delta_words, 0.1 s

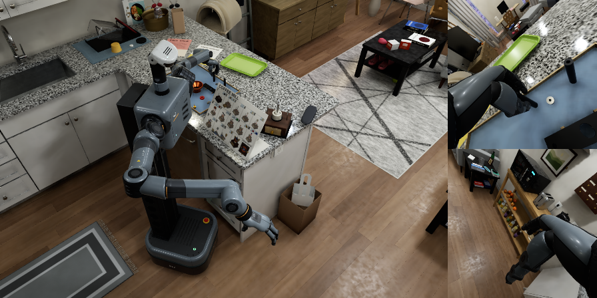R 108 1180 706, 0 100 0, 97 0 -24, 96, tips 16 -13 122, 29 106 123, 6 107 124, -18 107 121. L -106 1418 2160, 0 100 0, -75 0 -66, 17, tips 17 -30 124, 25 -65 124, 6 -63 124, -13 -40 67. Base. Camera 1494, -2 71 70, 100 2 0

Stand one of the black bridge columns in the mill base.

R tipaway 0t500501500i500501500r500500500 L right 0 close 8t500496500i500504500m500505500r500500500 B500500500
